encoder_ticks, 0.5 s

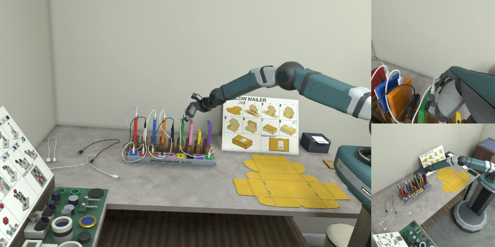R joints 54 74 50 7 46, 573 -644 181, 55 -2 -84, 2 -100 4, 1, tips 18 35 107, 19 59 108, 7 44 67. Torso joints 767. Base. Camera 695 742 707, -9 -93 -37, -99 6 10
2661,2886,2617,2122,2566,1,18,35,107,19,59,108,7,44,67,767,0,0,2048

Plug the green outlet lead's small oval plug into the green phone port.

2659,2907,2593,2131,2553,0,19,39,106,19,54,106,7,44,67,767,0,0,2048
